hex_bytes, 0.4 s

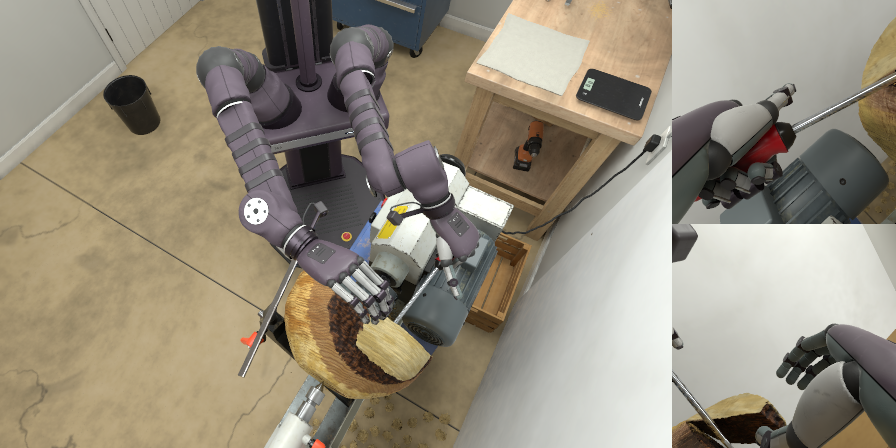R 35 746 241, 49 66 -56, 60 -73 -34, 58, tips 14 5 140, 21 79 140, 4 79 141, -13 79 136, -28 82 121. L 201 871 362, 0 99 -14, -71 10 70, 0, tips 71 -110 88, 21 -24 67, 5 -26 56, -11 -25 50, -26 -26 64. Camera 2053, -3 88 48, 100 3 0

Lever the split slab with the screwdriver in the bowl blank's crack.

8088098148567F68157D6800800800800800800800800800800800800800800800800800800800800800FFF800800800800800800800800800800800800800800800
